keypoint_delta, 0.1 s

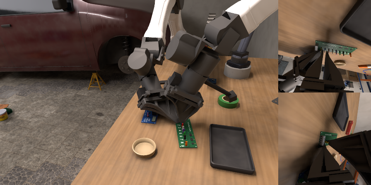R 92 367 471, 25 60 -76, 34 -79 -51, 0. L 108 353 455, -47 88 2, -5 0 -100, 9. Camera 1219, -3 50 87, 100 5 0

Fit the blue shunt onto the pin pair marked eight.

R500500500 L500500500500500504500500496
